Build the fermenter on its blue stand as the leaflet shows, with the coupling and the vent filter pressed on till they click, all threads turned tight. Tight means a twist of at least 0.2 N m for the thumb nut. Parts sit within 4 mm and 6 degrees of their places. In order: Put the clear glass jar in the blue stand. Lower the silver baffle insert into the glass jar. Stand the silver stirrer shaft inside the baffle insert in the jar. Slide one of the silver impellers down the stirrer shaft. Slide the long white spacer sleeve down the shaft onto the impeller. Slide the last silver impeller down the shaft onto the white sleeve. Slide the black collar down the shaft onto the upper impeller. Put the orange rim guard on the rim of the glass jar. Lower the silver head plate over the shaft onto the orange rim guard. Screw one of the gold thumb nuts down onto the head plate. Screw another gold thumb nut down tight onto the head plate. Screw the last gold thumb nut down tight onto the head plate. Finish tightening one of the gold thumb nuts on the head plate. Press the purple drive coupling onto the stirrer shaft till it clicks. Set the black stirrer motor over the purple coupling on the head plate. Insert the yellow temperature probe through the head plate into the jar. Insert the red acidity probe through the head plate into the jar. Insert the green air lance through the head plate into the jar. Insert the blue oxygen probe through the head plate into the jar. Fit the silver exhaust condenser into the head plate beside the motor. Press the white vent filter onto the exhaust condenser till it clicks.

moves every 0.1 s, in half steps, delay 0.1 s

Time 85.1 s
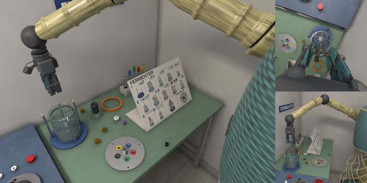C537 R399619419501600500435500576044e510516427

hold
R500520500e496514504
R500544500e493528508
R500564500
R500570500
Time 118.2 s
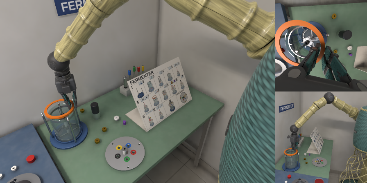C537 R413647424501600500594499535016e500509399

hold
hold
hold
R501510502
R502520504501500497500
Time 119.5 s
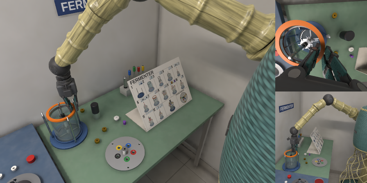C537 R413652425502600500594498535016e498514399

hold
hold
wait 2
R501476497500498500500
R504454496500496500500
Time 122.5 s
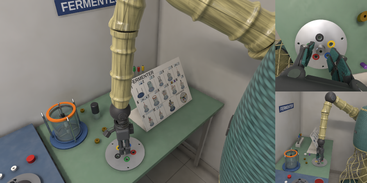C537 R478685388501600499484501599043e498509392

R500518500
hold
R500500500
R500500500500500500460
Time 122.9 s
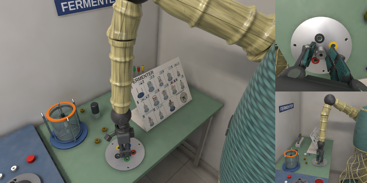C537 R478690388501600499484501599043e496514391

R500500500500500500460
R500498500500500500460
R500498500500500500468
R500498500
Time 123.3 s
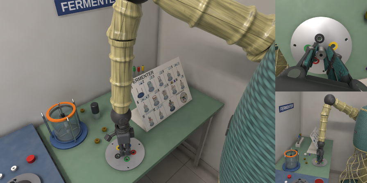C537 R478690388501600499484501599029e496514391

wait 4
R496478500501502502500
R490456503501504502500
R478430509500512500500
R464410513500520500500e545434540
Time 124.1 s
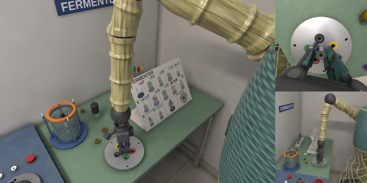C537 R477688388500600500485500599029e498510391

R446396522500528500500e552428541
R437396525500532500500e550434533
R430394526498536501500
R430396526501536502500
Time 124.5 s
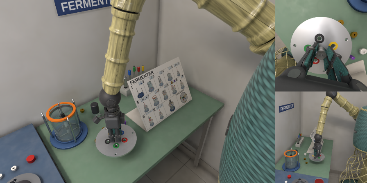C537 R469669392501600500501500600029e507496398

R431396528501536502500
R431396528501536502500
R426398531500538500500
R421408531500540500500
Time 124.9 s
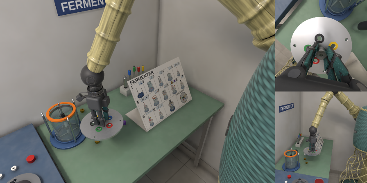C537 R454648397501600500528500596029e515485399

R410426534501546502500
R399442540501552502500e479518486
R391462541501556502500e464540487
R387480543501556502500
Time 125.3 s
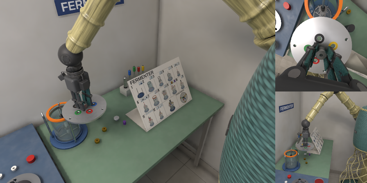C537 R433629406502600499562499578029e515485397

R392494543501556502500
R398500538502552504500e449576501
R417510531504542503500e461574515
R439516526501532502500
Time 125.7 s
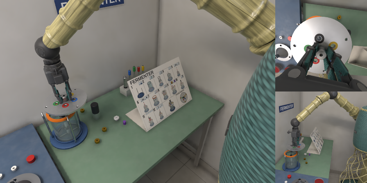C537 R409627415502600499589499546029e504500395

R463514516501520502500
R481504507501510502500
R494498501
hold
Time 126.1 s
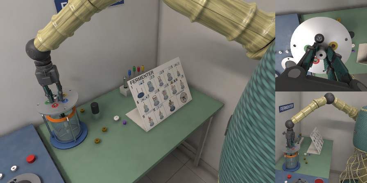C537 R399631419501600499595499530029e499510396

hold
hold
hold
R502506499500502500500
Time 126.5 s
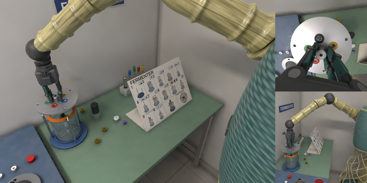C537 R399631419501600499595499530029e499511396

R502518499498504501500
R502522499
R500516500
R502504499
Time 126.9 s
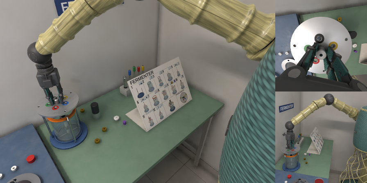C537 R399635419501600498596500528029e498513397

hold
hold
hold
R500508500
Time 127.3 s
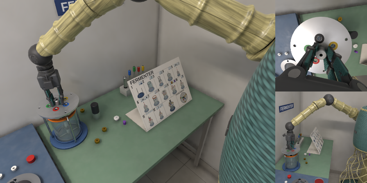C537 R399636419501600499596500528029e498514397

R499522498
R499526498
R500518500
R500510500500500500500
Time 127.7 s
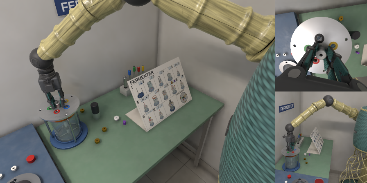C537 R399641419501600498596500528029e497517397

R502508499
R501506497
hold
hold
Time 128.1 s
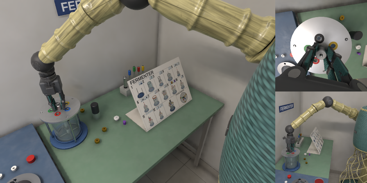C537 R399644419501600498596500528029e496519398

hold
R500494500
hold
R500502500
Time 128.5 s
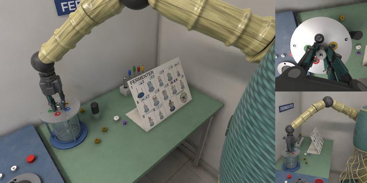C537 R399644419501600498596500528029e496519398

R502508499
R502510499
R500506500
R500500500
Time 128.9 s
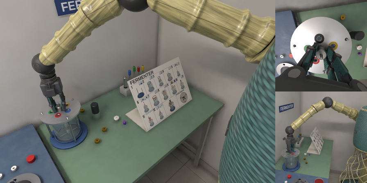C537 R399647419501600498596500528029e495520398

hold
hold
R500496500
hold
hold
hold
R500494500
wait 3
R500498500500500500517
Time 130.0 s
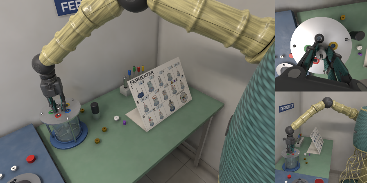C537 R399647419501600498596500528029e495521398

hold
hold
R502502499
R502498499
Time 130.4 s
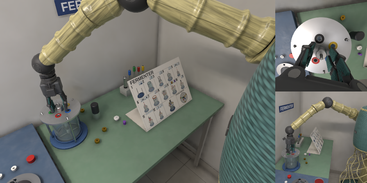C537 R399646419501600498596500528046e495521398

R502482499
R504460498500498500500
R511438495500490500500
R522428491500480500500
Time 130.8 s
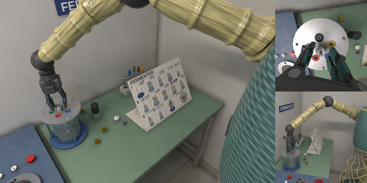C537 R400641419501600498596500529046e496518398

R540442486500464500500
R557466480500448500500
R569492477500436500500
R575508476500428500500
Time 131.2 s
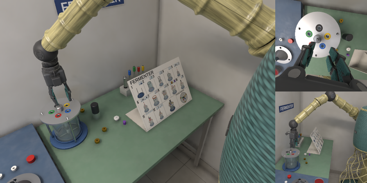C537 R409631415500600499582500557046e503503399

R579520474499424498500e538464539
R577526475501426497500e534474541
R572532475500430500500
R568542475500436500500
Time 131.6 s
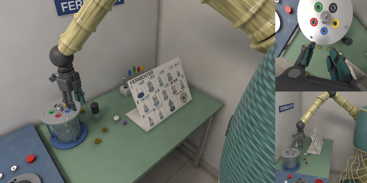C537 R426635410500600500540500592046e511495406

R554562482499450498500
R536584487499466498500
R525608492499476498500
R519618493500480500500
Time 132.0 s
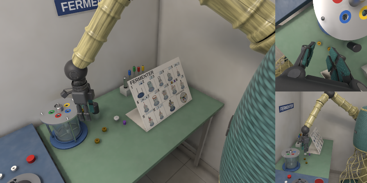C537 R436650406501600499506500600046e512497411

R517620494500482500500
R515612495500486500500e465576506
R515596495501488502500e471568505
R512572496501490502500e479552502
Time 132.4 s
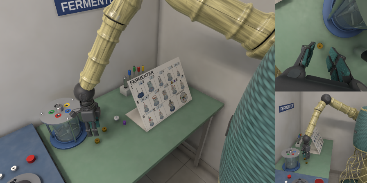C537 R440675405501600499494501600046e504514413

R507546496500492500500e486534498
R504524498e492518497
Re496506497
hold
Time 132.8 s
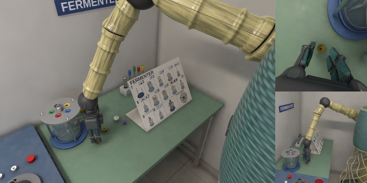C537 R441684405501600499489501599046e500522413

hold
R502502499500500500497
R499518498
R498534496500500500492
